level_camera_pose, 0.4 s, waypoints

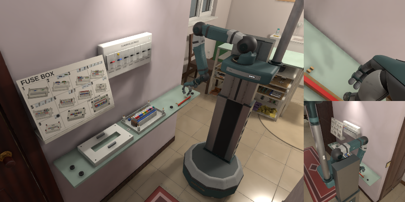R 317 866 1421, -8 100 3, -71 -8 70, 18, tips 15 30 124, 21 63 125, 4 63 125. Base. Camera 936, 1 56 83, 100 -3 0
R579717605492600503429492570018t500500500i500500500m500500500 B500500500

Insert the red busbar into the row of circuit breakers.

R582728603493600506425491566018
